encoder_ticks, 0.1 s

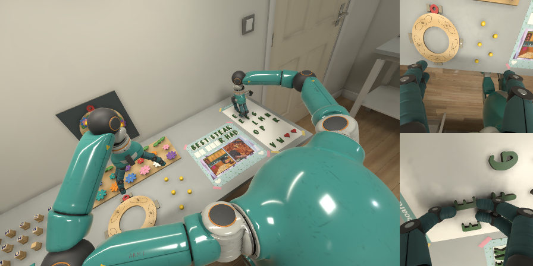R joints 104 68 -69 80 -89 89 48, 605 -289 1, -1 0 -100, -98 21 1, 29, tips 0 -24 130, 12 23 131, -12 22 131. L joints 106 101 -37 114 -60 115 -39, 385 339 235, 0 -1 -100, 0 -100 1, 126, tips 0 75 145, 12 -74 147, -12 -74 147. Torso joints 342. Base. Camera -43 298 717, 66 -30 -69, -55 -82 -17
3231,2820,1264,2954,1041,3063,2595,29,0,-24,130,12,23,131,-12,22,131,3253,3192,1630,3351,1365,3361,1607,126,0,75,145,12,-74,147,-12,-74,147,342,0,0,2048

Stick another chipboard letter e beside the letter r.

3231,2821,1264,2956,1041,3063,2596,27,0,-23,129,12,21,130,-12,20,130,3253,3192,1630,3351,1365,3362,1607,126,0,75,145,12,-74,147,-12,-74,147,342,0,0,2048
